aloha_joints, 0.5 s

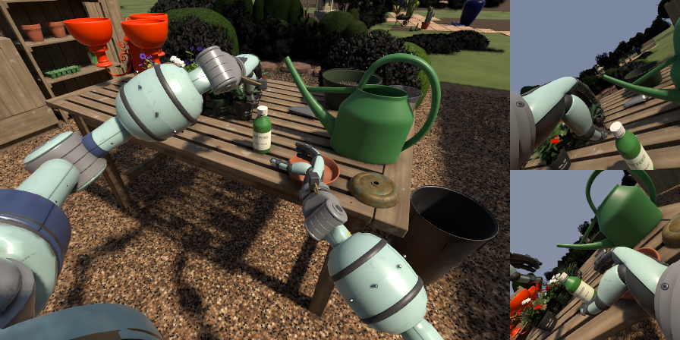R joints 40 0 -59 88 -26 -36 142, 602 216 853, 35 93 -7, 94 -35 4, 77, tips 15 1 125, 21 93 126, 4 94 125, -12 94 122. L joints 62 56 -44 108 23 -70 57, 674 354 978, 56 11 -82, -79 -22 -57, 56, tips 15 -11 125, 21 -82 125, 4 -83 125, -12 -83 122. Torso joints 245. Camera 122 42 1202, 68 39 -62, 49 -87 -1
[1.078, 0.976, -0.770, 1.887, 0.393, -1.222, 0.991, 0.58, 0.015, -0.011, 0.125, 0.021, -0.082, 0.125, 0.004, -0.083, 0.125, -0.012, -0.083, 0.122, 0.701, -0.007, -1.028, 1.528, -0.456, -0.634, 2.482, 0.81, 0.015, 0.001, 0.125, 0.021, 0.093, 0.126, 0.004, 0.094, 0.125, -0.012, 0.094, 0.122, 0.245]

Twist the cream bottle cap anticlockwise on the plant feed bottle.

[1.128, 0.982, -0.785, 1.792, 0.593, -1.128, 0.789, 0.58, 0.015, -0.011, 0.125, 0.021, -0.082, 0.125, 0.004, -0.082, 0.125, -0.012, -0.083, 0.122, 0.701, -0.007, -1.028, 1.527, -0.457, -0.634, 2.482, 0.81, 0.015, 0.001, 0.125, 0.021, 0.093, 0.126, 0.004, 0.093, 0.125, -0.012, 0.094, 0.122, 0.245]
